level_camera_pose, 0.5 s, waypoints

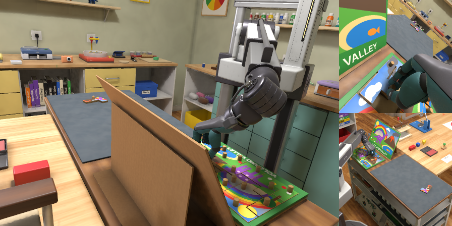R 116 319 554, -6 100 -2, -67 -2 74, 5, tips 16 36 122, 24 57 121, 7 55 123, -8 30 72, -17 31 65. Base. Camera 360, 3 34 94, 100 -9 0
R529580389494600498433498574005t500500500i500500500m500500500r500500500l500500500 B500500500

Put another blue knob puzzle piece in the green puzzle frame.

R528582389494600498433498574000t499504499i500498500m500497499r500500499l500500501
